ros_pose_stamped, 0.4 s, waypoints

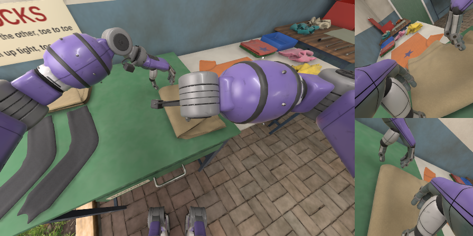R 443 -41 902, 7 -3 -100, 99 -13 7, 53, tips 15 13 125, 21 81 125, 4 81 125, -13 81 121. L 594 58 895, 4 -9 -100, -42 90 -10, 53, tips 14 -13 124, 22 -81 125, 4 -82 125, -13 -81 122. Base. Head 0 55. Camera 177 0 1235, 57 0 -82, 0 -100 0
right_pose: {position: {x: 0.4433, y: -0.0413, z: 0.9015}, orientation: {x: 0.753, y: 0.657, z: 0.016, w: 0.032}}
right_gripper: {position: 0.0535}
right_thumb: {thumb_x: 0.0146, thumb_y: 0.0129, thumb_z: 0.1245}
right_index: {index_x: 0.0211, index_y: 0.0813, index_z: 0.1255}
right_middle: {middle_x: 0.0036, middle_y: 0.0813, middle_z: 0.1252}
right_ring: {ring_x: -0.0129, ring_y: 0.0812, ring_z: 0.1214}
left_pose: {position: {x: 0.5945, y: 0.0577, z: 0.8952}, orientation: {x: -0.213, y: 0.976, z: -0.047, w: 0.012}}
left_gripper: {position: 0.0532}
left_thumb: {thumb_x: 0.0145, thumb_y: -0.0129, thumb_z: 0.1244}
left_index: {index_x: 0.0215, index_y: -0.0808, index_z: 0.1250}
left_middle: {middle_x: 0.0037, middle_y: -0.0815, middle_z: 0.1253}
left_ring: {ring_x: -0.0129, ring_y: -0.0813, ring_z: 0.1216}
base: {forward: 0.0000, left: 0.0000, turn_left: 0.000}
head: {pan: -0.001, tilt: 0.961}

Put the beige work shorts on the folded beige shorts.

right_pose: {position: {x: 0.4174, y: -0.0001, z: 0.8727}, orientation: {x: 0.885, y: 0.463, z: 0.024, w: 0.051}}
right_gripper: {position: 0.0536}
right_thumb: {thumb_x: 0.0147, thumb_y: 0.0126, thumb_z: 0.1245}
right_index: {index_x: 0.0210, index_y: 0.0815, index_z: 0.1255}
right_middle: {middle_x: 0.0036, middle_y: 0.0809, middle_z: 0.1252}
right_ring: {ring_x: -0.0129, ring_y: 0.0810, ring_z: 0.1215}
left_pose: {position: {x: 0.5914, y: 0.0646, z: 0.8729}, orientation: {x: -0.197, y: 0.979, z: -0.060, w: 0.012}}
left_gripper: {position: 0.0535}
left_thumb: {thumb_x: 0.0146, thumb_y: -0.0133, thumb_z: 0.1243}
left_index: {index_x: 0.0215, index_y: -0.0806, index_z: 0.1250}
left_middle: {middle_x: 0.0038, middle_y: -0.0811, middle_z: 0.1253}
left_ring: {ring_x: -0.0128, ring_y: -0.0815, ring_z: 0.1216}
